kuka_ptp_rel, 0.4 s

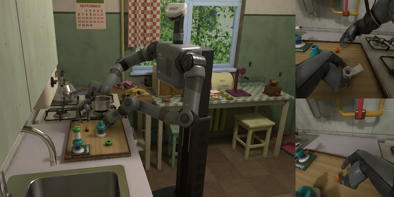R joints 40 56 -65 102 42 -36 94, 607 -96 76, -5 63 -78, 96 -19 -21, 10, tips 17 28 123, 25 65 124, 6 44 75, -13 40 67. L joints 12 25 -58 110 1 -54 90, 460 -78 43, -4 -61 -79, -99 -8 12, 12, tips 16 -26 123, 25 -64 125, 6 -44 73, -13 -40 65. Torso joints 809. Camera 864 1374 726, -39 -86 -33, -91 41 2

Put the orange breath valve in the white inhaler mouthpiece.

R: PTP_REL {A1 -0.01, A2 -0.02, A3 0.01, A4 0.04, A5 -0.08, A6 -0.06, A7 0.06}
R: GRIP(12.5)
L: PTP_REL {A1 1.04, A2 3.28, A3 1.45, A4 5.76, A5 4.99, A6 -2.69, A7 -2.87}
L: GRIP(0.0)
L: SET_middle({middle_x 0.0, middle_y -0.1, middle_z -4.3})
L: SET_ring({ring_x -0.1, ring_y -0.1, ring_z -4.3})
